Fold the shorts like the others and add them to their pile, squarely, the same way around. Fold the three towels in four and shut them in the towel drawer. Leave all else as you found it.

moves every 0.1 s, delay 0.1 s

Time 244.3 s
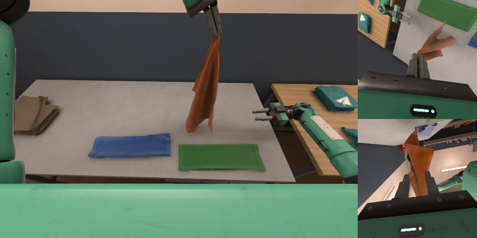C555 R597638355401514500500500400034e642611263 L529546362547588500413547482002e419511323 E500554

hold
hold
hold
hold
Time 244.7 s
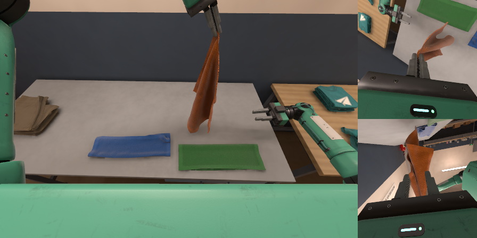C555 R597638355401514500500500400034e642611263 L529546362547588500413547482002e419511323 E500554

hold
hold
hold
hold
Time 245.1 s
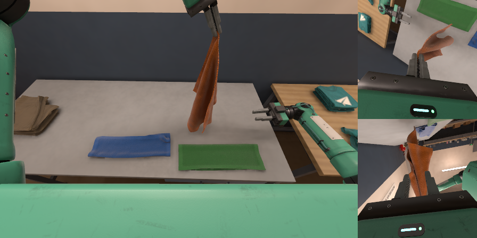C555 R597638355401514500500500400034e642611263 L529546362547588500413547482002e419511323 E500554

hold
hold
L498498499499497500500
L498498499497494500500
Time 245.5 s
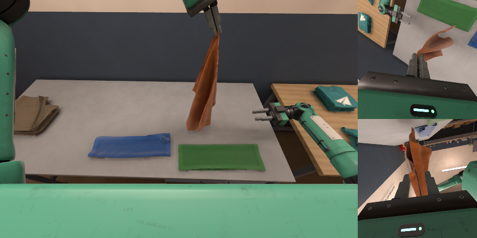C555 R597638355401514500500500400034e642611263 L529546362547588500414546480002e419511323 E500554

L499498498496492499500
L499498498496492499500
L498498499496492499500
L498498499495492500500
